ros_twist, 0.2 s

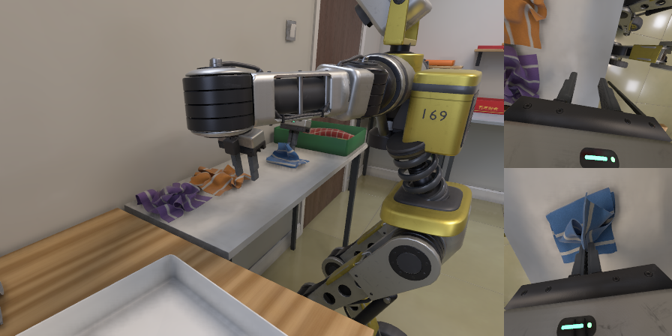R 440 -230 50, 0 26 -96, 100 0 0, 3. L 303 230 123, 0 -24 -97, -100 1 0, 40. Base. Camera -150 805 413, 57 -75 -35, -79 -61 1

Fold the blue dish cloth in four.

right_twist: {linear: {x: -0.003, y: -0.024, z: -0.007}, angular: {x: 0.67, y: 0.00, z: -0.04}}
right_gripper: {position: 0.001}
left_twist: {linear: {x: 0.000, y: 0.000, z: 0.000}, angular: {x: 0.00, y: 0.00, z: 0.00}}
left_gripper: {position: 0.040}
cmd_vel: {linear: {x: 0.000, y: 0.000}, angular: {z: 0.00}}
